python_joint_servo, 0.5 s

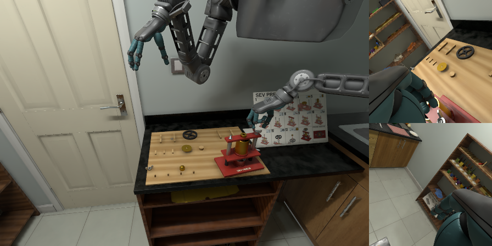R joints 10 11 -9 144 7 -115 16, 412 -205 1342, 0 0 -100, 100 0 0, 96, tips 15 -12 123, 21 106 124, 4 106 125, -13 107 122. L joints -32 44 -68 136 -36 -55 38, 64 31 1082, -1 0 -100, -72 70 1, 27, tips 15 -26 124, 24 -68 126, 6 -68 125, -10 -40 66. Torso joints 684. Base. Camera 669 349 1465, -49 -70 -51, -81 58 -2
right.servo_j([0.170, 0.199, -0.152, 2.510, 0.117, -2.006, 0.277])
right.gripper.move(0.096)
right.move_thumb(0.015, -0.012, 0.123)
right.move_index(0.021, 0.106, 0.124)
right.move_middle(0.004, 0.106, 0.125)
right.move_ring(-0.013, 0.107, 0.122)
left.servo_j([-0.552, 0.763, -1.178, 2.369, -0.631, -0.954, 0.665])
left.gripper.move(0.027)
left.move_thumb(0.015, -0.026, 0.124)
left.move_index(0.024, -0.068, 0.126)
left.move_middle(0.006, -0.068, 0.125)
left.move_ring(-0.010, -0.040, 0.066)
torso.move(0.684)
base.move(0.000, 0.000, 0.000)

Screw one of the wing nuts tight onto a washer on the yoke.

right.servo_j([0.171, 0.199, -0.154, 2.509, 0.115, -2.005, 0.277])
left.servo_j([-0.858, 0.305, -1.075, 2.138, -1.258, -1.381, 1.502])
left.move_thumb(0.015, -0.025, 0.125)
left.move_index(0.024, -0.068, 0.125)
left.move_middle(0.006, -0.068, 0.126)
left.move_ring(-0.010, -0.040, 0.065)
